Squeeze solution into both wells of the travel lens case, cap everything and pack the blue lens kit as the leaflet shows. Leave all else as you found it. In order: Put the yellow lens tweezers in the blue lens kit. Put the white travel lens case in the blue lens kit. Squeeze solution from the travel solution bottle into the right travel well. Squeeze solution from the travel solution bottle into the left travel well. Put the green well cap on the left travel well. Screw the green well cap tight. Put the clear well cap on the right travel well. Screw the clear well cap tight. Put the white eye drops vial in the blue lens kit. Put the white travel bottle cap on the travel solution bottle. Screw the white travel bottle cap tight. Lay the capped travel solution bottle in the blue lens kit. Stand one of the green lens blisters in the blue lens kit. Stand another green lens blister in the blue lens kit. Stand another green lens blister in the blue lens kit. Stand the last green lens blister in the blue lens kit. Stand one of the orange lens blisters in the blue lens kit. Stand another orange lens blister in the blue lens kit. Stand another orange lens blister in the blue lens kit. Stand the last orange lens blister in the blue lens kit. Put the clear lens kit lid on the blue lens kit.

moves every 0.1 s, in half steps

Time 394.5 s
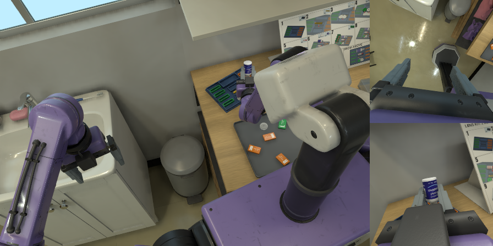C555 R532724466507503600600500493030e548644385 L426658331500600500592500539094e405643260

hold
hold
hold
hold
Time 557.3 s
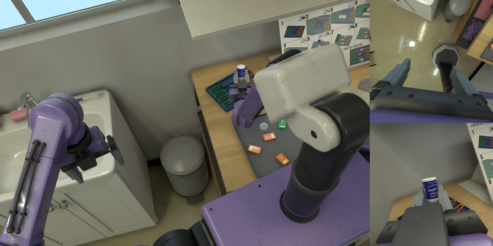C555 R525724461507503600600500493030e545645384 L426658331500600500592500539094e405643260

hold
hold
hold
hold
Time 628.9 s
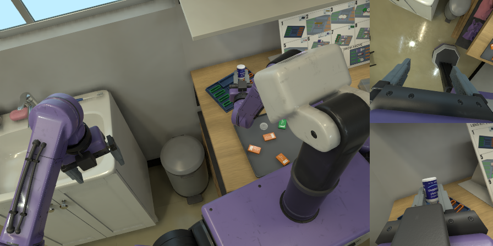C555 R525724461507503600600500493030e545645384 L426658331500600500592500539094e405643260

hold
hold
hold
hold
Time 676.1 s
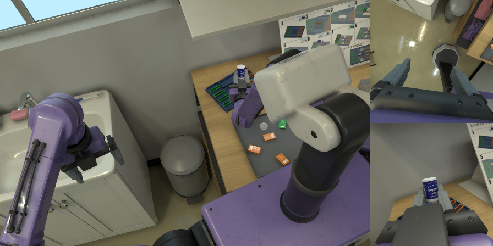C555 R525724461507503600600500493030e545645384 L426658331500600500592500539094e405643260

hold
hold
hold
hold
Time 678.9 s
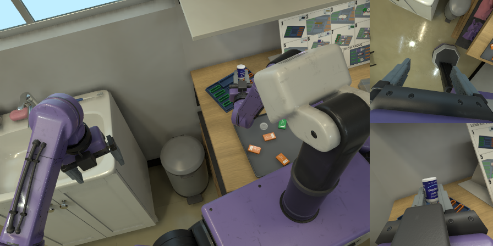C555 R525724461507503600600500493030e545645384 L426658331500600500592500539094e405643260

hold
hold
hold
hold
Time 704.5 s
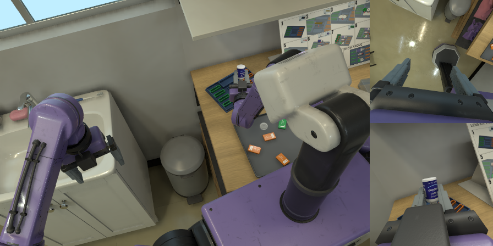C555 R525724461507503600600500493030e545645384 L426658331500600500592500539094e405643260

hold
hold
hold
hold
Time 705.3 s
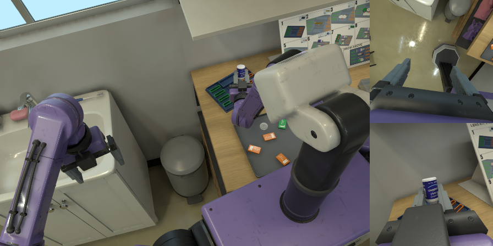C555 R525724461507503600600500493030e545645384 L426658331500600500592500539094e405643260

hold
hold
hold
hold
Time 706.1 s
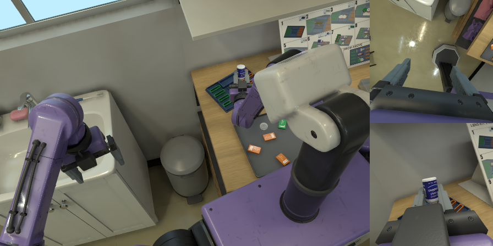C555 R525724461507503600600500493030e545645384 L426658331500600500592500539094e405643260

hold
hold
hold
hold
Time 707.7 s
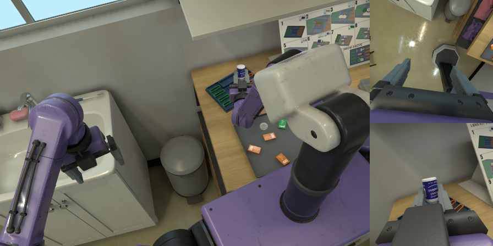C555 R525724461507503600600500493030e545645384 L426658331500600500592500539094e405643260

hold
hold
hold
hold
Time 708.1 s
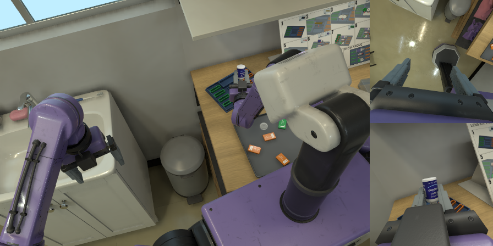C555 R525724461507503600600500493030e545645384 L426658331500600500592500539094e405643260

hold
hold
hold
hold
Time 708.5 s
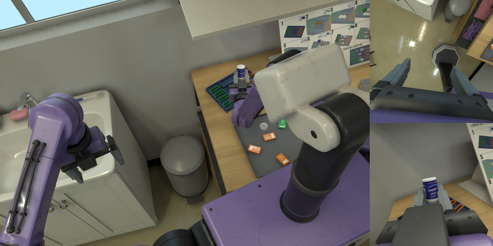C555 R525724461507503600600500493030e545645384 L426658331500600500592500539094e405643260

hold
hold
hold
hold
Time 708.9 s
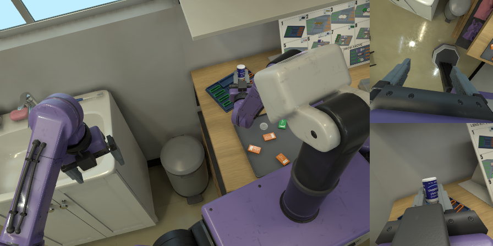C555 R525724461507503600600500493030e545645384 L426658331500600500592500539094e405643260

hold
hold
hold
hold
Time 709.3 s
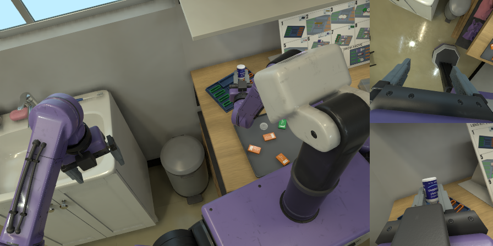C555 R525724461507503600600500493030e545645384 L426658331500600500592500539094e405643260

hold
hold
hold
hold
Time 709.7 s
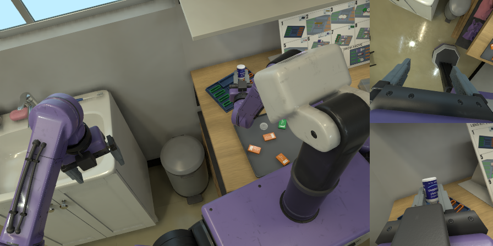C555 R525724461507503600600500493030e545645384 L426658331500600500592500539094e405643260

hold
hold
hold
hold
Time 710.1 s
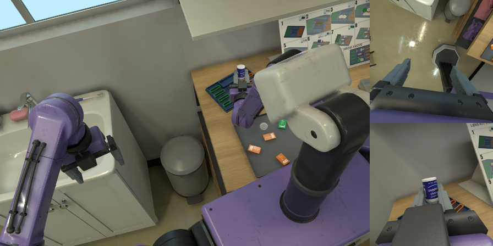C555 R525724461507503600600500493030e545645384 L426658331500600500592500539094e405643260

hold
hold
hold
hold
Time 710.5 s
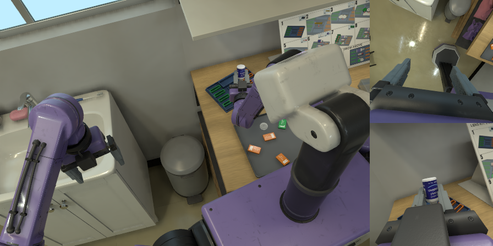C555 R525724461507503600600500493030e545645384 L426658331500600500592500539094e405643260

hold
hold
hold
hold
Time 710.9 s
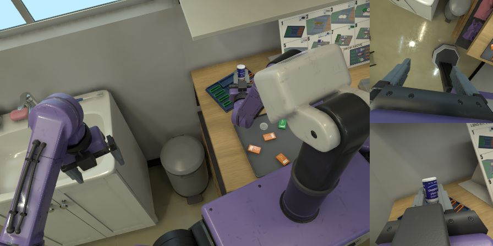C555 R525724461507503600600500493030e545645384 L426658331500600500592500539094e405643260

hold
hold
hold
hold
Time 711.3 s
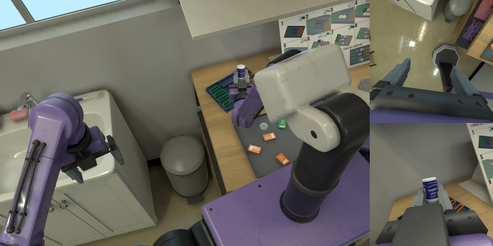C555 R525724461507503600600500493030e545645384 L426658331500600500592500539094e405643260

hold
hold
hold
hold
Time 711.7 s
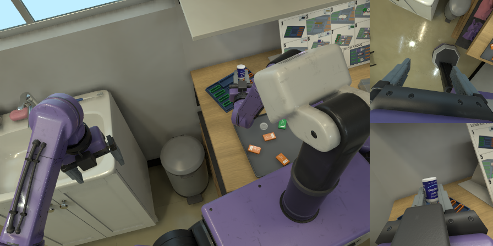C555 R525724461507503600600500493030e545645384 L426658331500600500592500539094e405643260

hold
hold
hold
hold
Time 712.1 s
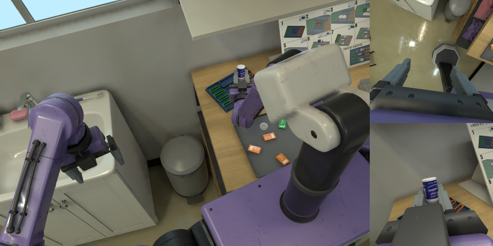C555 R525724461507503600600500493030e545645384 L426658331500600500592500539094e405643260

hold
hold
hold
hold
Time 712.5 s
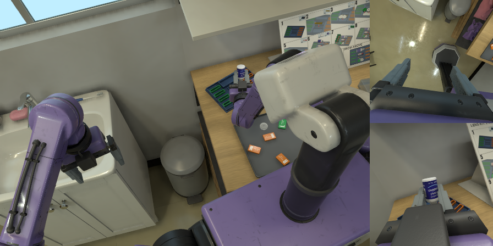C555 R525724461507503600600500493030e545645384 L426658331500600500592500539094e405643260

hold
hold
hold
hold
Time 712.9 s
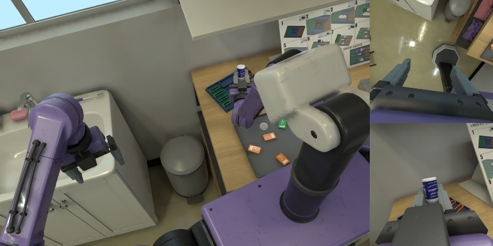C555 R525724461507503600600500493030e545645384 L426658331500600500592500539094e405643260

hold
hold
hold
hold
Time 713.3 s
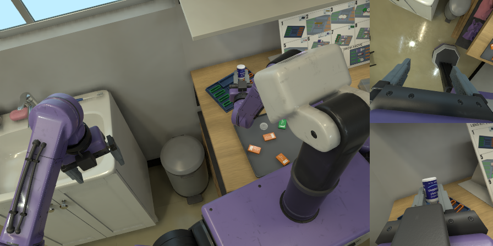C555 R525724461507503600600500493030e545645384 L426658331500600500592500539094e405643260

hold
hold
hold
hold
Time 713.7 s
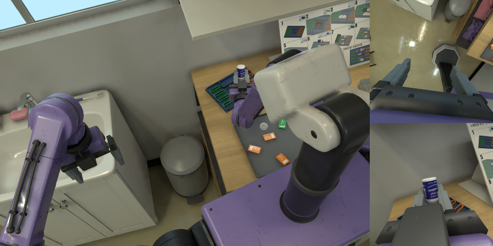C555 R525724461507503600600500493030e545645384 L426658331500600500592500539094e405643260

hold
hold
hold
hold
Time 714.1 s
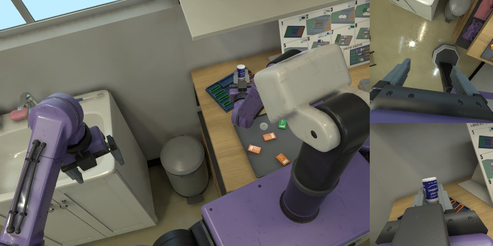C555 R525724461507503600600500493030e545645384 L426658331500600500592500539094e405643260

hold
hold
hold
hold
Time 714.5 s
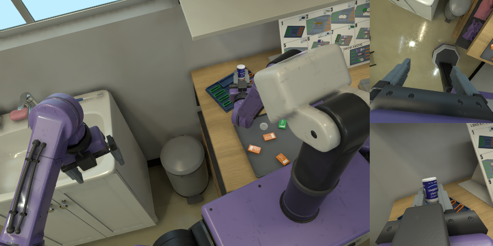C555 R525724461507503600600500493030e545645384 L426658331500600500592500539094e405643260

hold
hold
hold
hold
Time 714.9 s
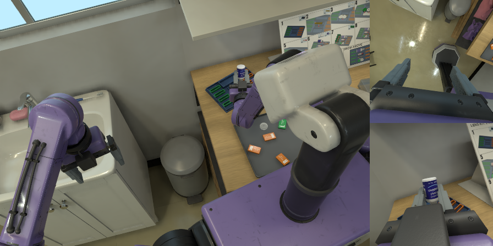C555 R525724461507503600600500493030e545645384 L426658331500600500592500539094e405643260

hold
hold
hold
hold
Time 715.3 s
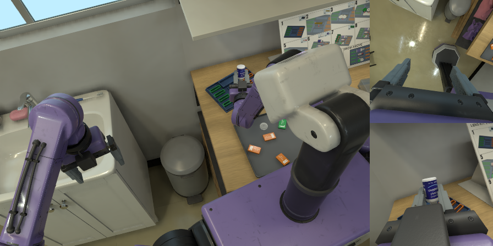C555 R525724461507503600600500493030e545645384 L426658331500600500592500539094e405643260

hold
hold
hold
hold
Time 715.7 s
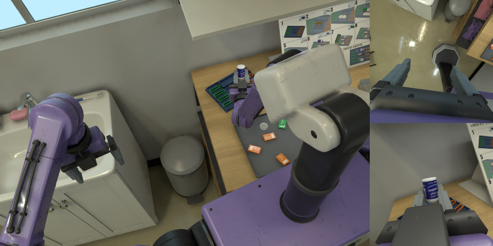C555 R525724461507503600600500493030e545645384 L426658331500600500592500539094e405643260

hold
hold
hold
hold
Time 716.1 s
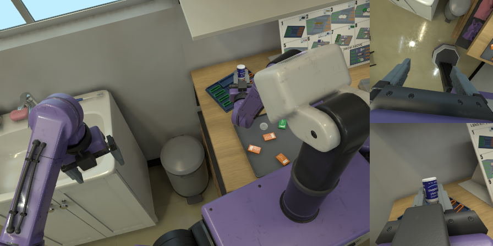C555 R525724461507503600600500493030e545645384 L426658331500600500592500539094e405643260

hold
hold
hold
hold
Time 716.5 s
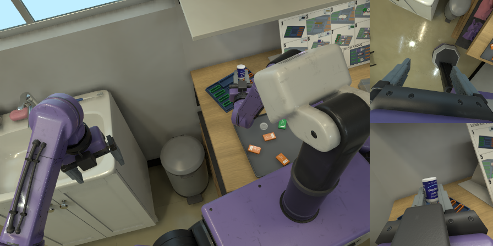C555 R525724461507503600600500493030e545645384 L426658331500600500592500539094e405643260

hold
hold
hold
hold
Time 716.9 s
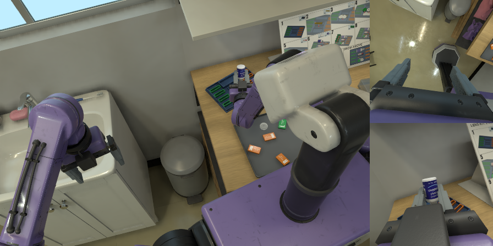C555 R525724461507503600600500493030e545645384 L426658331500600500592500539094e405643260

hold
hold
hold
hold
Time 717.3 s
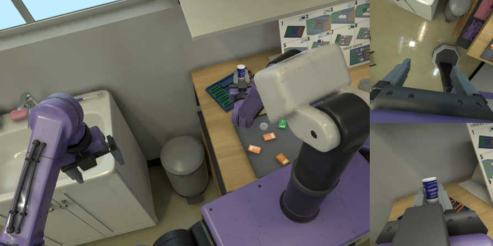C555 R525724461507503600600500493030e545645384 L426658331500600500592500539094e405643260

hold
hold
hold
hold
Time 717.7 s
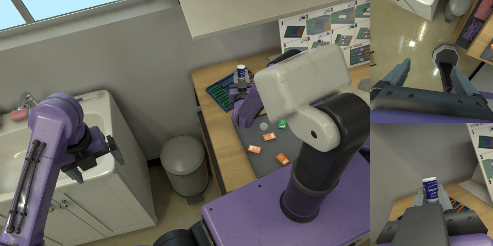C555 R525724461507503600600500493030e545645384 L426658331500600500592500539094e405643260

hold
hold
hold
hold
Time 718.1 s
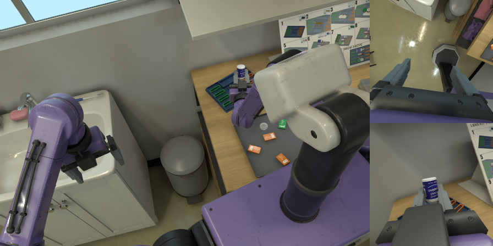C555 R525724461507503600600500493030e545645384 L426658331500600500592500539094e405643260

hold
hold
hold
hold
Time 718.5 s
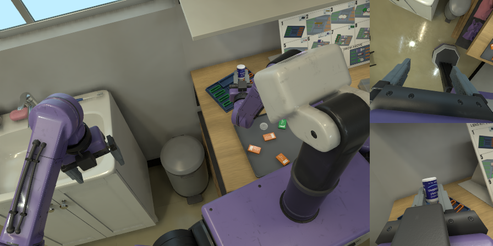C555 R525724461507503600600500493030e545645384 L426658331500600500592500539094e405643260

hold
hold
hold
hold
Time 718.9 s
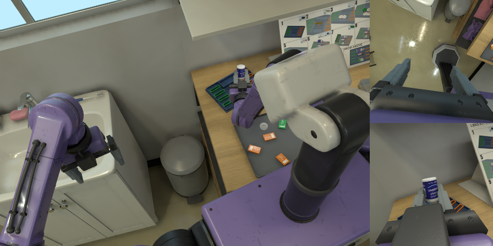C555 R525724461507503600600500493030e545645384 L426658331500600500592500539094e405643260

hold
hold
hold
hold
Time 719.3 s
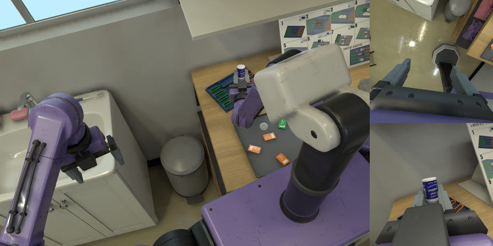C555 R525724461507503600600500493030e545645384 L426658331500600500592500539094e405643260

hold
hold
hold
hold
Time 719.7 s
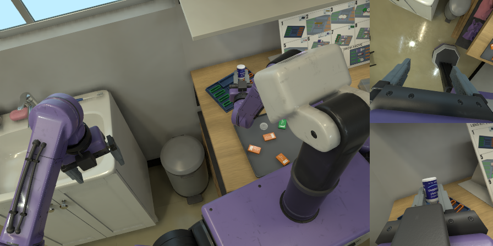C555 R525724461507503600600500493030e545645384 L426658331500600500592500539094e405643260

hold
hold
hold
hold
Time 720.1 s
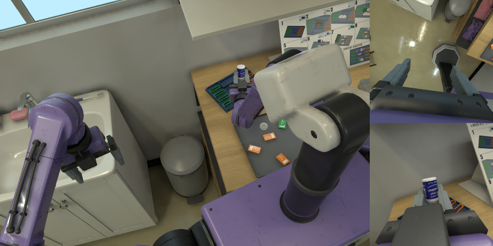C555 R525724461507503600600500493030e545645384 L426658331500600500592500539094e405643260

hold
hold
hold
hold
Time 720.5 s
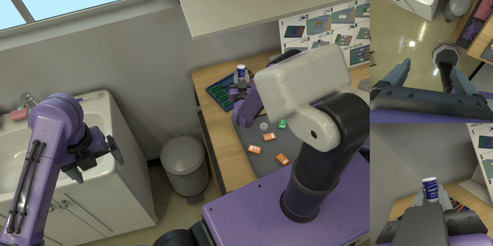C555 R525724461507503600600500493030e545645384 L426658331500600500592500539094e405643260

hold
hold
hold
hold
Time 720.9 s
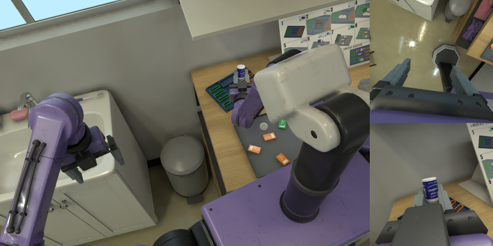C555 R525724461507503600600500493030e545645384 L426658331500600500592500539094e405643260

hold
hold
hold
hold
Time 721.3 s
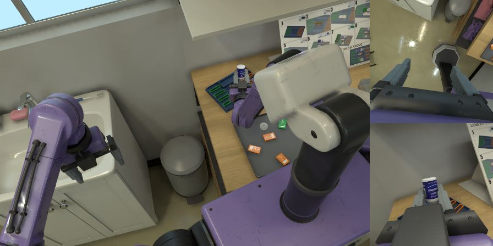C555 R525724461507503600600500493030e545645384 L426658331500600500592500539094e405643260

hold
hold
hold
hold
